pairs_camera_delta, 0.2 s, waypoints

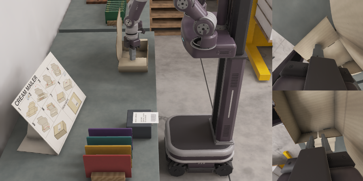R -8 -311 2187, 2 81 58, -100 -1 5, 27. L -19 -185 1990, 3 84 54, -59 -42 69, 0. Base. Camera 1103, -3 -81 -58

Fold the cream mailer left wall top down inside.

R: position x=+2 y=+7 z=+4 rotation rx=-0.2 ry=+0.4 rz=-0.3 grip=+3 | L: position x=+0 y=-15 z=-21 rotation rx=+2.3 ry=+0.3 rz=+2.9 grip=+24 | base forward=+0 left=+0 turn_left=+0.0
